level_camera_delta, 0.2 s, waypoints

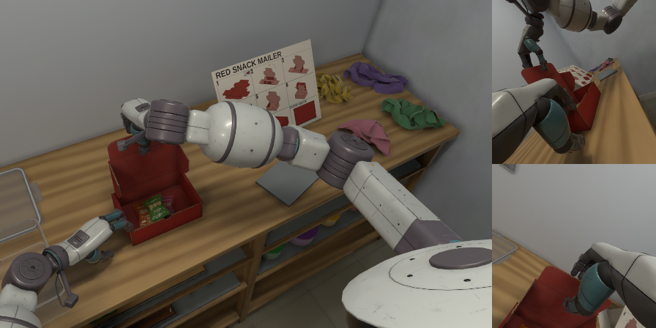R -206 772 752, -12 97 21, -49 -24 84, 52, tips 22 22 153, 30 94 155, 6 95 155. L -247 965 560, 28 85 45, -45 53 -72, 59, tips 22 -19 153, 30 -100 154, 6 -97 154. Base. Camera 1034, 7 75 66, 100 -10 0

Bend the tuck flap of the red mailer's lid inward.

R498501502500500500501t500500500i500500500m500500500 L500510502497500502485t500500500i500511500m500500500
